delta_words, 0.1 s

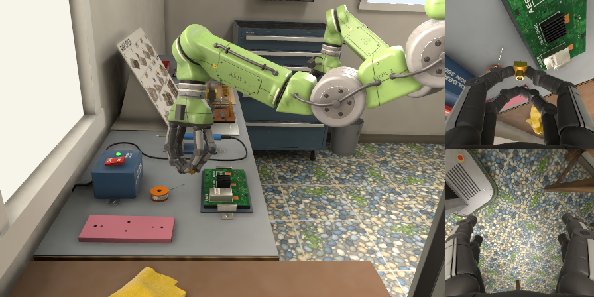R 330 357 1173, -10 99 1, -60 -7 80, 126, tips 18 -74 147, 18 74 147, -18 74 147, -18 -74 147. L -63 376 708, -4 96 -28, 88 -10 -47, 12, tips 18 14 145, 18 -14 145, -18 -4 145, -18 4 145. Base. Camera 453, 2 42 91, 100 -4 0

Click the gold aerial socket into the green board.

R tipaway 0 L right 29 up 1 away 26 tipnear 4 ccw 14 tipleft 3 close 12t500462473i500551456m500548452r500452451 B500500500
